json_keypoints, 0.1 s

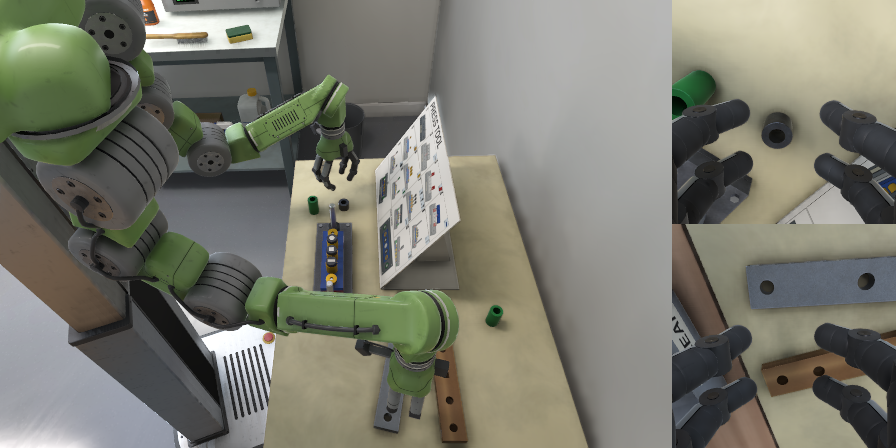R 387 -421 149, 0 0 -100, 58 82 0, 37, tips 18 -27 147, 18 26 147, -18 26 147, -18 -26 146. L 464 180 87, 0 -5 -100, 95 30 -2, 41, tips 19 29 147, 18 -28 146, -18 -28 147, -18 28 146. Base. Camera 219 -643 927, 17 61 -77, 94 -33 -5
{"right": {"points": [386.5, -420.6, 269.3, 370.2, -444.1, 149.3, 402.9, -397.5, 149.2], "thumb": [18.4, -26.5, 146.8], "index": [18.4, 26.4, 146.8], "middle": [-18.4, 26.3, 146.6], "ring": [-18.4, -26.2, 146.5]}, "left": {"points": [464.5, 185.9, 206.4, 493.6, 188.8, 86.1, 435.2, 170.5, 87.1], "thumb": [18.8, 28.7, 147.0], "index": [18.4, -28.5, 146.4], "middle": [-18.4, -27.9, 146.7], "ring": [-18.4, 28.3, 146.4]}, "base": [0.0, 0.0, 0.000]}

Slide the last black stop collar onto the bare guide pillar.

{"right": {"points": [386.3, -420.7, 269.3, 370.1, -444.0, 149.3, 402.7, -397.7, 149.3], "thumb": [18.4, -26.4, 146.8], "index": [18.4, 26.8, 146.9], "middle": [-18.4, 25.9, 146.7], "ring": [-18.4, -26.3, 146.4]}, "left": {"points": [468.7, 153.1, 184.6, 499.7, 148.8, 64.8, 439.1, 139.2, 65.2], "thumb": [18.8, 28.8, 147.0], "index": [18.4, -28.5, 146.8], "middle": [-18.4, -28.0, 146.7], "ring": [-18.4, 28.3, 146.8]}, "base": [-0.2, 0.0, 0.000]}
